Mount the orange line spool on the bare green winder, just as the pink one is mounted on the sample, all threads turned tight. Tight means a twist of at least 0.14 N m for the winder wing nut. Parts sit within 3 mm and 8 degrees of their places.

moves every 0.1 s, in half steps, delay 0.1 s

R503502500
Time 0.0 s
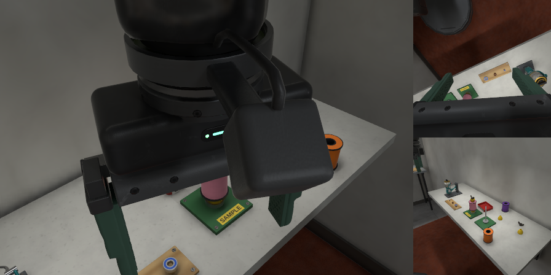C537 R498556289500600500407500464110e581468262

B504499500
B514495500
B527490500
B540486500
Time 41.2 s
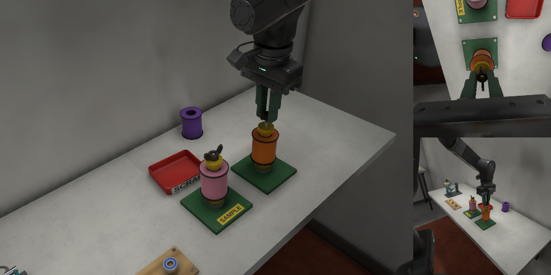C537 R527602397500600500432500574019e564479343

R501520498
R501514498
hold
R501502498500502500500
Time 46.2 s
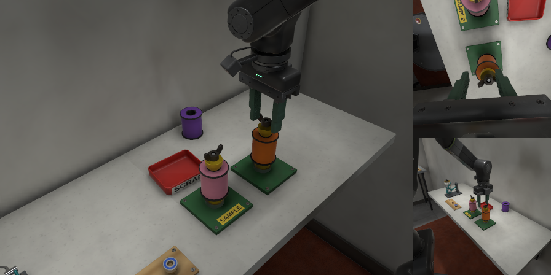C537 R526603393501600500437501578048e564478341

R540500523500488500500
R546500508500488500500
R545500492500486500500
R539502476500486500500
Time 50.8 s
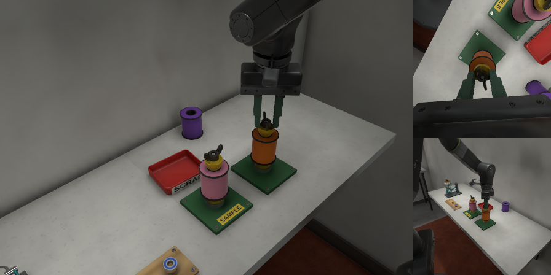C537 R527606397500600500400500509019e562481345

hold
R503502500500520500500
R503502500500558500495
R503500500500586500500
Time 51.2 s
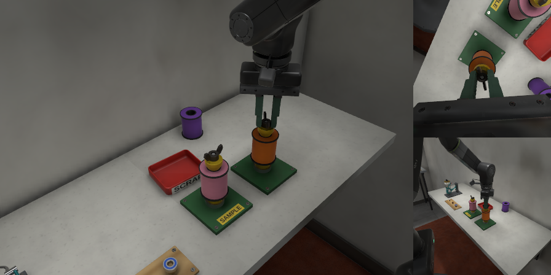C537 R527606397500600500402500521019e562481345

R503500500500594500500
R503500500502592501500
R503500500502592501500
R502500497500594500500
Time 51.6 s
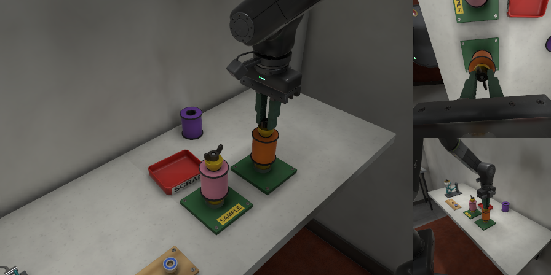C537 R527606397500600500439500579019e562481345

R502500497500594500500
R501502498500572500500
R503502500500534500500
hold
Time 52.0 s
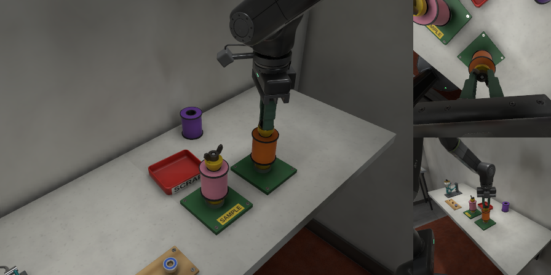C537 R527606397500600500491500600019e562480345

R503502500500506500500
hold
R503502500500506500527
hold
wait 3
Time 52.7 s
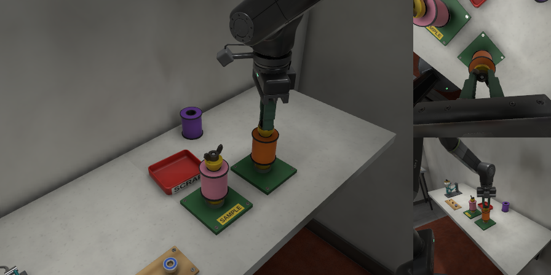C537 R527606397500600500492500600030e562481345

R501500498
R502484497500502500514
R502458497
R501434498500500500529
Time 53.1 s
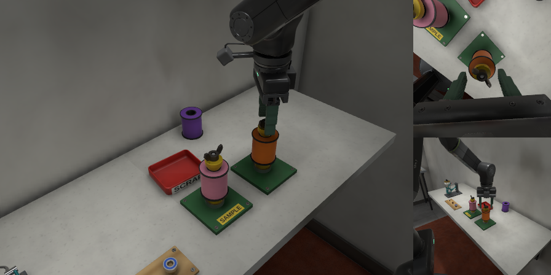C537 R527605397500600500494500600060e563480344

R503422500
R503422500500500500528
R501432498
R501454498
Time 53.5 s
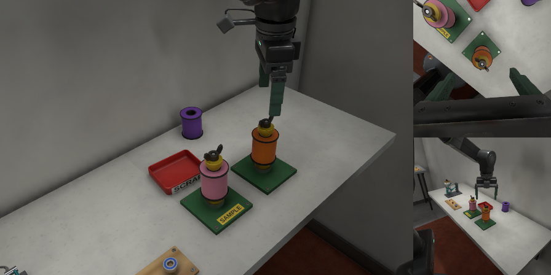C537 R527589397500600500494500600110e571475338

R503480500
hold
hold
hold
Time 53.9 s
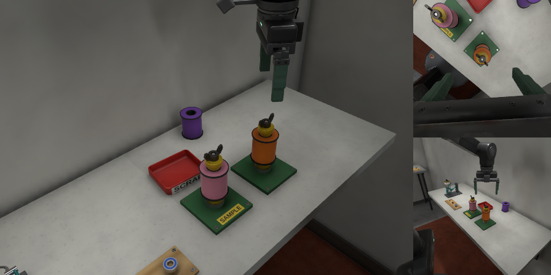C537 R527582397500600500495500600110e573473335

R501502498
hold
R501504498
hold
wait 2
